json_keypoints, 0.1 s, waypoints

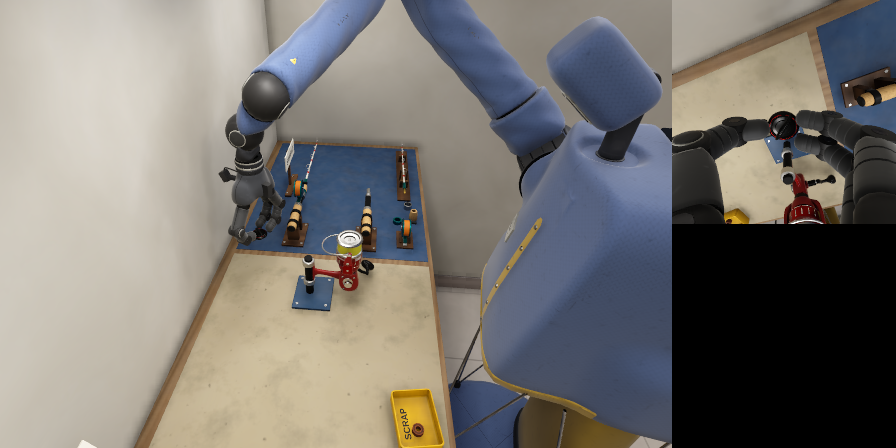R 719 34 158, 0 0 -100, -23 -97 0, 28, tips 0 -28 159, 15 22 161, -15 23 161. Camera 327 718 781, 22 -76 -61, -96 -28 0
{"arm": {"points": [718.3, 33.1, 277.6, 724.1, 56.9, 157.7, 713.0, 10.2, 157.5], "thumb": [0.0, -27.7, 159.3], "index": [15.2, 22.3, 160.6], "middle": [-15.2, 23.3, 160.5]}}

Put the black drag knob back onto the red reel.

{"arm": {"points": [708.6, 33.3, 324.1, 704.4, 50.0, 204.1, 710.8, 16.9, 204.1], "thumb": [0.0, -14.7, 152.2], "index": [15.2, 11.4, 155.6], "middle": [-15.2, 13.0, 156.0]}}
